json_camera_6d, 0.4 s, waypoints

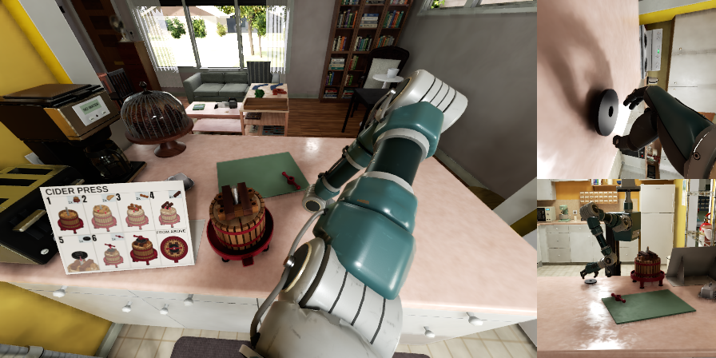R 292 222 581, 26 97 -1, 96 -26 14, 62, tips 15 8 124, 23 85 125, 6 85 125, -10 40 66, -22 40 59. Base. Head -61 41. Camera 591, 0 -75 -66
{"arm": {"position": [0.292, 0.222, 0.581], "rotation": [-0.132, 0.046, 0.990, 0.957, -0.256, 0.139], "gripper": 0.062, "thumb": [0.015, 0.008, 0.124], "index": [0.023, 0.085, 0.125], "middle": [0.006, 0.085, 0.125], "ring": [-0.010, 0.040, 0.066], "little": [-0.022, 0.040, 0.059]}, "base": [0.000, 0.000, 0.000], "head": [-1.059, 0.723]}

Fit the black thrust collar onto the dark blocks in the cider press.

{"arm": {"position": [0.290, 0.232, 0.597], "rotation": [-0.148, -0.033, 0.988, 0.959, -0.248, 0.135], "gripper": 0.062, "thumb": [0.015, 0.008, 0.124], "index": [0.024, 0.085, 0.125], "middle": [0.006, 0.086, 0.125], "ring": [-0.010, 0.040, 0.066], "little": [-0.021, 0.039, 0.060]}, "base": [0.000, 0.000, 0.000], "head": [-1.058, 0.723]}
